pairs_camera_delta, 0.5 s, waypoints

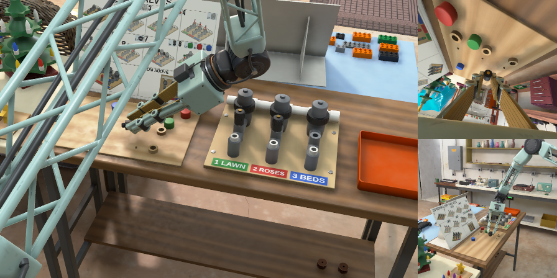R -181 -47 1310, -80 43 43, 3 74 -68, 23. Base. Camera 1662, 3 -77 -63

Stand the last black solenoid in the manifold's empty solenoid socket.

position x=+108 y=-24 z=-36 rotation rx=+31.3 ry=-15.5 rz=-16.9 grip=-4 | base forward=+0 left=+0 turn_left=+0.0
